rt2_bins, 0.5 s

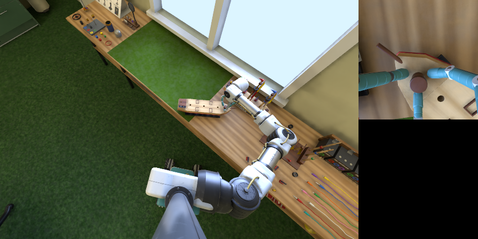R 618 -223 94, 0 2 -100, -36 93 2, 33, tips 0 -23 199, 20 11 199, -20 11 199. Base. Camera 33 3 1193, 35 8 -93, 21 -98 0

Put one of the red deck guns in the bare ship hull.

0 99 108 160 128 129 107 207 128 128 128 128 128 128 128 128 128 128 128 128
